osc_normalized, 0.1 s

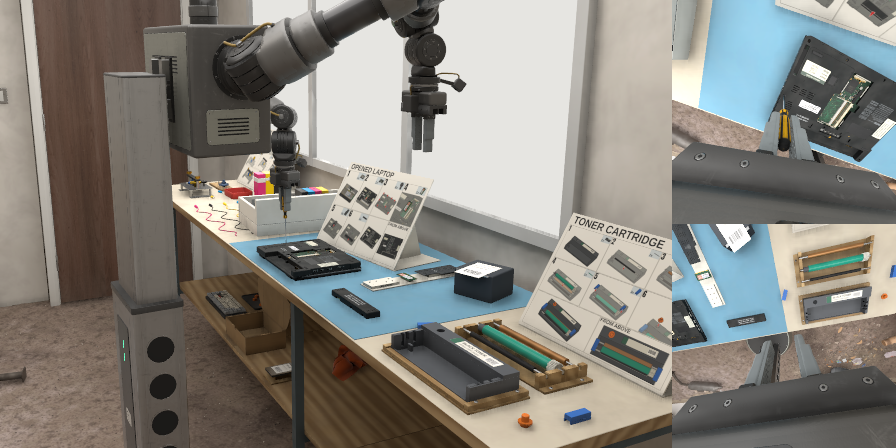R 448 -291 1242, 0 0 -100, -1 -100 0, 30. L 453 457 956, 0 0 -100, 14 -99 0, 14. Base. Camera -498 -1609 1457, 47 85 -24, 88 -48 0

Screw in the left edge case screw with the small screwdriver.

[0.000, 0.000, 0.000, 0.000, 0.000, 0.000, 0.46, -0.002, -0.003, 0.000, 0.009, -0.005, -0.344, 1.00, 0.000, 0.000, 0.000]
